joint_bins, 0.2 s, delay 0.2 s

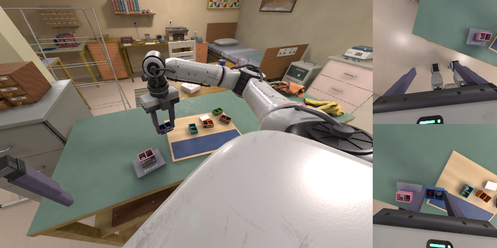R joints 78 56 -69 106 -94 102 63, 447 -287 115, 0 -1 -100, -26 -97 1, 57. L joints 108 34 -82 116 -69 99 -95, 350 106 225, 0 0 -100, 0 -100 0, 128. Torso joints 321. Base. Head -48 43. Camera 125 -62 495, 48 -54 -68, -75 -66 0

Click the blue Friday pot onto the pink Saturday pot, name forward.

141 108 112 132 133 122 155 96 128 128 128 128 128 128 128 255 127 128 128 128 128 128
